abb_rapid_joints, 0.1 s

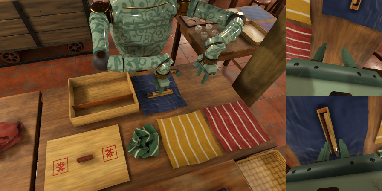R joints 90 14 -92 97 112 -105 27, 451 -4 61, 1 -1 -100, 100 -1 1, 28. L joints 99 46 -87 106 127 -112 6, 492 214 145, 0 -1 -100, -100 0 0, 46. Torso joints 269. Base. Camera 1003 -285 813, -57 19 -80, 28 96 3
T_ROB_R: MoveAbsJ [90.1,13.5,-92.0,96.8,112.3,-105.5,27.4], vmax, fine, tool0;
T_ROB_R: g_MoveTo 27.7;
T_ROB_L: MoveAbsJ [99.1,46.4,-87.1,106.1,126.6,-112.3,6.2], vmax, fine, tool0;
T_ROB_L: g_MoveTo 46.2;
Set_torso [269.0];
Set_base [0.0,0.0,0.0];

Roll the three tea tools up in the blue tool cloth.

T_ROB_R: MoveAbsJ [90.1,15.4,-91.2,95.3,112.7,-105.7,24.1], vmax, fine, tool0;
T_ROB_R: g_MoveTo 36.4;
T_ROB_L: MoveAbsJ [96.9,40.9,-87.5,102.8,123.1,-110.1,7.3], vmax, fine, tool0;
Set_base [-0.1,-0.1,0.0];
